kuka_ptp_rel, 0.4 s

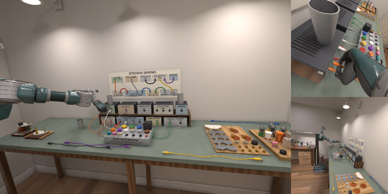R joints 68 41 -73 76 43 -90 130, 666 -289 139, 30 18 -94, 0 -98 -19, 0, tips 19 36 105, 19 56 108, 7 46 62, -10 43 56, -22 42 51. Torso joints 772. Base. Camera -461 -956 529, 95 21 -21, 20 -98 -6

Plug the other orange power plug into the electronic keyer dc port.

PTP_REL {A1 0.51, A2 -1.65, A3 0.04, A4 -2.85, A5 -0.18, A6 0.58, A7 -1.05}
GRIP(0.1)
SET_thumb({thumb_x 0.2, thumb_y 0.3, thumb_z -1.0})
SET_index({index_x 0.0, index_y 0.0, index_z -1.0})
